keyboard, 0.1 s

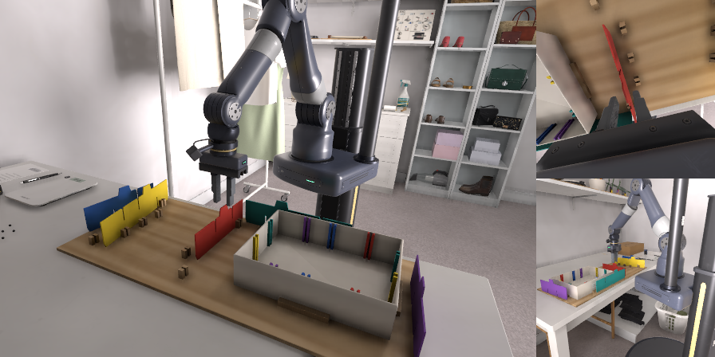R -99 333 712, -1 100 0, -91 -1 42, 28. Base. Camera 452, 1 36 93, 100 -4 0

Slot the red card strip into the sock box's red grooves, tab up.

> f6
